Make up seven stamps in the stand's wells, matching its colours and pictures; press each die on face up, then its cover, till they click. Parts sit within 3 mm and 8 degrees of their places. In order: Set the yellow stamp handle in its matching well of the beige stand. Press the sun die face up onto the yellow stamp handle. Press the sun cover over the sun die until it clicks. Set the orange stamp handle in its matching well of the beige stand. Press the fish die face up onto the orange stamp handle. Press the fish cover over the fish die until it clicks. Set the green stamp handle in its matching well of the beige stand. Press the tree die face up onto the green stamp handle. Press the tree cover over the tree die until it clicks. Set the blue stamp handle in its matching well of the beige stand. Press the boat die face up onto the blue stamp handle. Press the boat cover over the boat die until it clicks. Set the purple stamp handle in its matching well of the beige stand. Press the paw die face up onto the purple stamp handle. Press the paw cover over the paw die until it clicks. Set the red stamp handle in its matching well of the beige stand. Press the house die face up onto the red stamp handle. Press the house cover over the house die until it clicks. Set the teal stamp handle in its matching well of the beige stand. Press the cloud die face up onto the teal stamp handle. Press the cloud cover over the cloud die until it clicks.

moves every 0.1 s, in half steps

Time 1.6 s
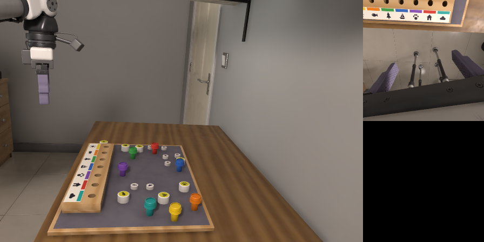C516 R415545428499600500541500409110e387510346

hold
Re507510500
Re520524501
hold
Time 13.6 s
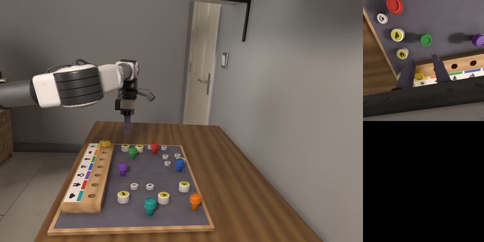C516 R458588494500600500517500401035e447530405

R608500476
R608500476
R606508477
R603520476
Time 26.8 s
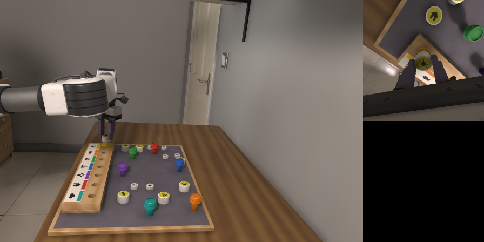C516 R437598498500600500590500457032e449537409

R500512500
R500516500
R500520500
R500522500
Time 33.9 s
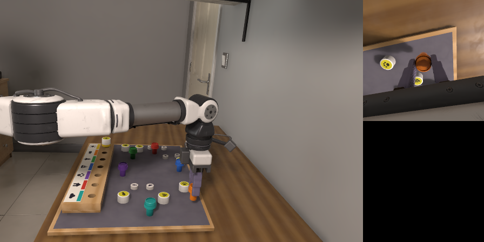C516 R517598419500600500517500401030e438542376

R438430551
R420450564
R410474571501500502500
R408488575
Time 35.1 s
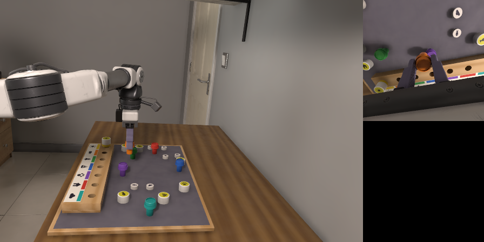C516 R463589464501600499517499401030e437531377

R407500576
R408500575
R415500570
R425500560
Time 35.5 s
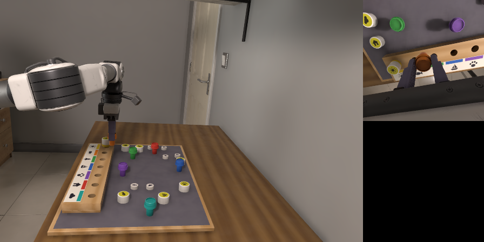C516 R445589479500600499517499401030e442528388

R445500544
R466500529
R485500513
R495500503
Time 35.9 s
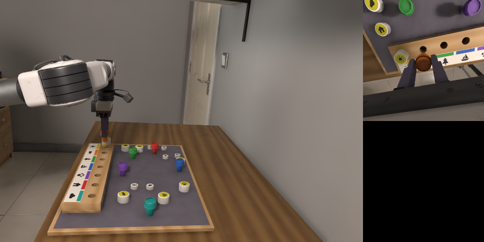C516 R439589484500600500517500401030e444527395

hold
R500500500
R500504500
R500522500
R500542503
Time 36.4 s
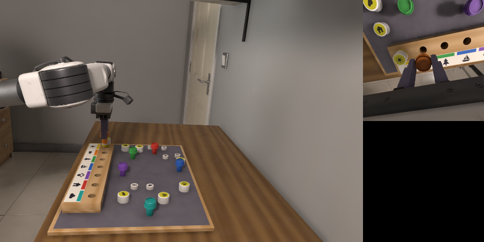C516 R439590484500600500517500401030e444528395

R500550503
R500546500
R500534500
R500524500
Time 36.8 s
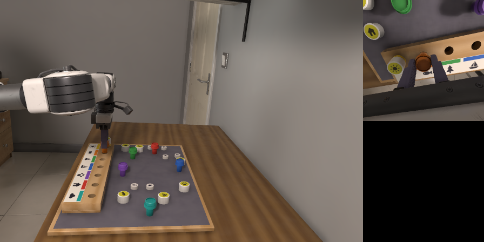C516 R439600484500600500517500401030e445532395

R500522500
R500526500
R500522500
R500516500
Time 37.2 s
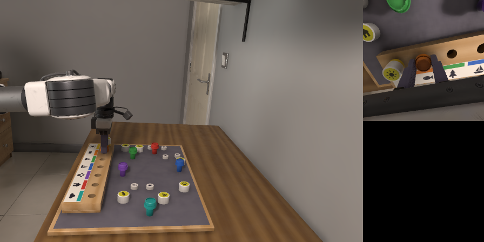C516 R439604485500600500517500401030e446535396

hold
hold
R500502500500500500513
hold
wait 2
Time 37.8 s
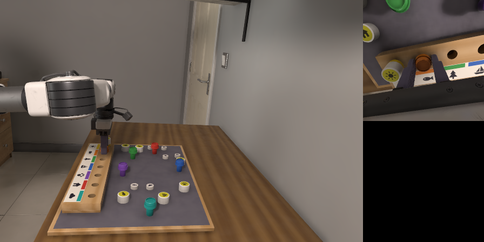C516 R439605484500600500517500401040e446535396

hold
hold
R502496499
R502482499
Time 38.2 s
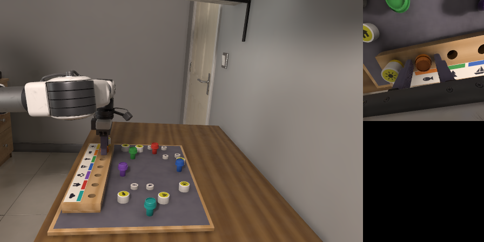C516 R439605484500600500517500401043e446535396

R505470494500500500491
R524466468
R546472441
R563484419
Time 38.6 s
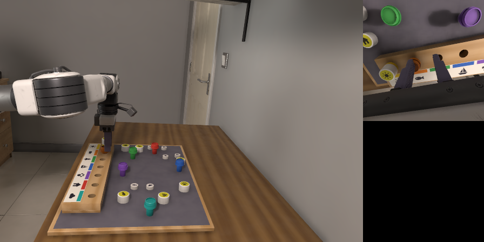C516 R445598476500600500517500401034e443532389

R570496409
R572502408
R572504408
R570504409
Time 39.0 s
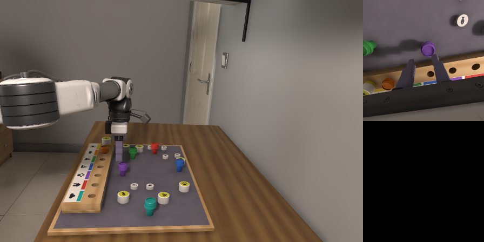C516 R458599460500600500517500401034e435534373

R571502410
R564502418
R557502428
R541502447
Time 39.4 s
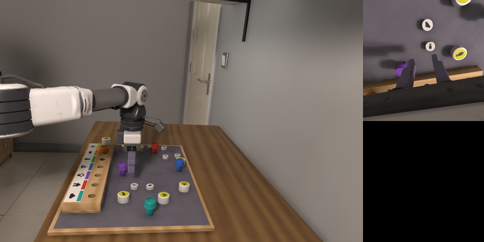C516 R472599441500600500517500401034e428535363

R526502467
R511502485
hold
R500500500
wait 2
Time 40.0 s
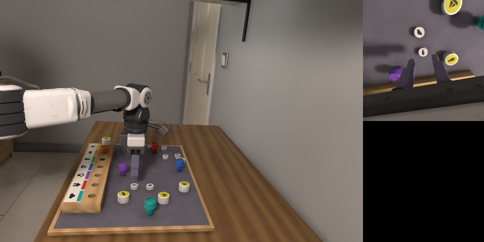C516 R474599438500600500517500401034e427536362

hold
R500512500
R501528502
R501548502
R501556502
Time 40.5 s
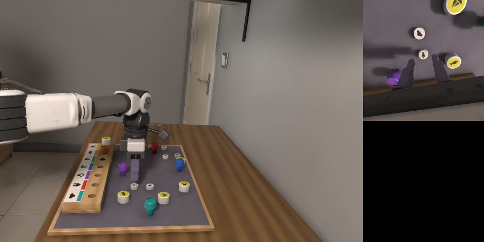C516 R474605438500600500517500401034e428538362

R500548500
R500532500
R500514500
hold
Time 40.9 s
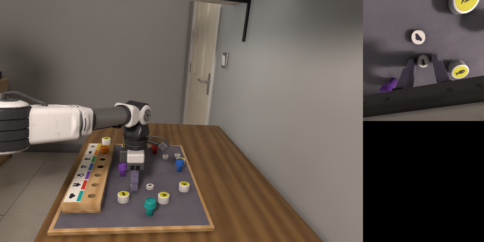C516 R474612438500600500517500401034e428542362

hold
R500500500500500500465
hold
hold
hold
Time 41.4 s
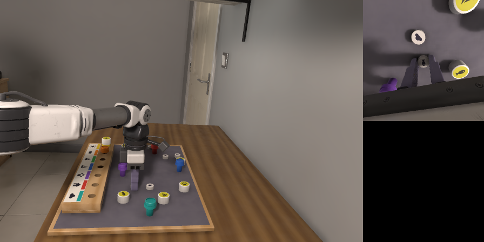C516 R474612438500600500517500401022e428542362

hold
hold
R498492501
R498480501
R493458507
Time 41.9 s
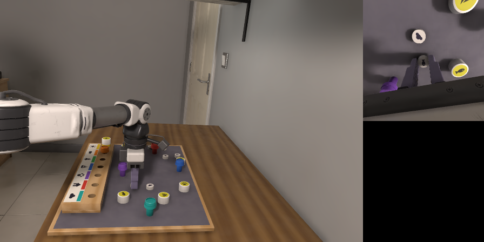C516 R474610438500600500517500401021e428541362

R483434522
R469426539
R454436559
R443456575
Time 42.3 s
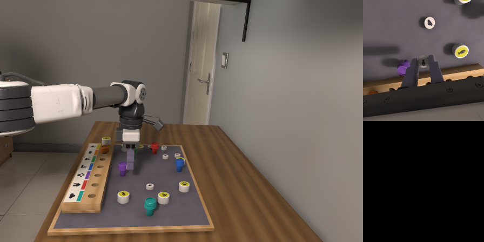C516 R468597446500600500517500401021e429534365

R437476581
R434490583
R432496584
R432498584
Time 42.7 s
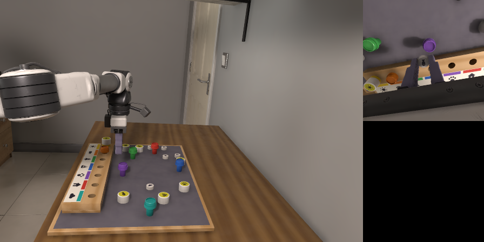C516 R455593463500600500517499401021e436530376

R434500583
R438502578
R445502571
R458500554
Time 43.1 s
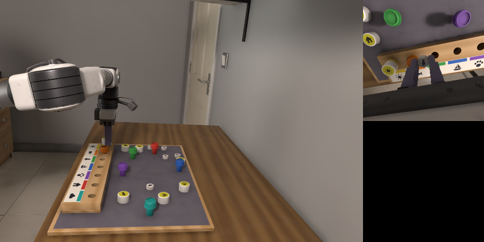C516 R443594479500600499517499401021e442528390

R472500537
R484500519
hold
hold
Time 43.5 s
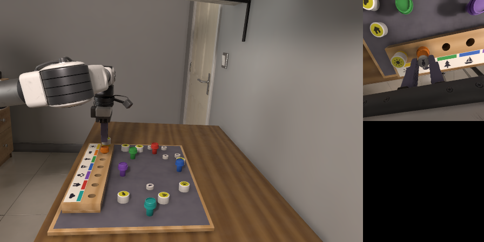C516 R439594484500600500517500401021e444528395

hold
R501518502
R502536503
R501536502
